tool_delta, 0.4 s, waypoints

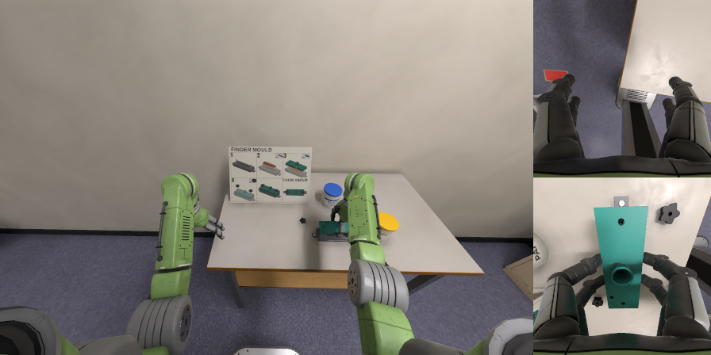R 314 672 429, 0 100 0, -2 0 -100, 50, tips 18 -32 146, 18 33 146, -18 33 146, -18 -32 146. L -244 608 353, 0 100 0, 99 0 14, 126, tips 18 74 147, 18 -74 147, -18 -74 147, -18 74 147. Base. Camera 747, 0 67 74, 100 0 0

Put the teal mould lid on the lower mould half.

R499501504500500500485t500524493i500468489m500467488r500534488 L500500500 B500500500
